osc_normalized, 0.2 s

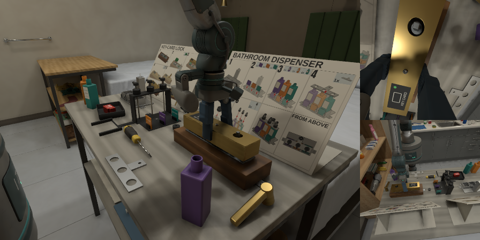R 597 -100 79, 0 0 -100, -99 11 0, 60. Camera 195 -447 357, 60 69 -40, 75 -66 -2

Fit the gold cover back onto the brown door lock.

[0.007, 0.003, -0.014, 0.000, 0.000, 0.000, -0.12]
